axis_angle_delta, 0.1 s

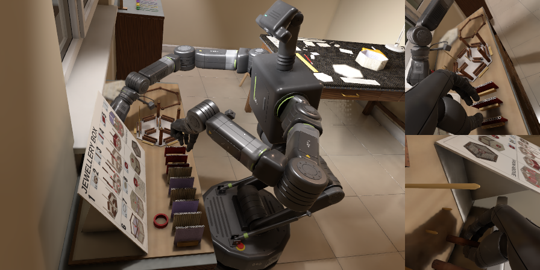R 705 1 62, 69 0 -72, 0 100 0, 8, tips 15 34 124, 23 58 126, 7 58 126, -10 41 61, -21 40 55. L 419 174 137, 0 0 -100, -26 97 0, 20, tips 15 -29 124, 23 -64 125, 6 -64 125, -10 -40 66, -22 -40 60. Base. Camera 585 923 775, -22 -76 -61, -98 17 14

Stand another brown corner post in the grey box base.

right position: -0.3 0.0 1.2; rotation: -0.04 -1.00 0.00 4.0; gripper: 0.0; thumb: 0.0 0.5 -0.2; index: 0.0 -0.2 -0.1; middle: 0.0 -0.3 -0.1; ring: 0.0 0.0 0.0; little: 0.0 0.0 0.0
left position: 0.0 0.0 0.0; gripper: 1.9; thumb: 0.0 0.0 0.0; index: 0.0 0.0 0.0; middle: 0.0 0.0 0.0; ring: 0.0 0.0 0.0; little: 0.0 0.0 0.0
base: 0.0 0.0 0.0
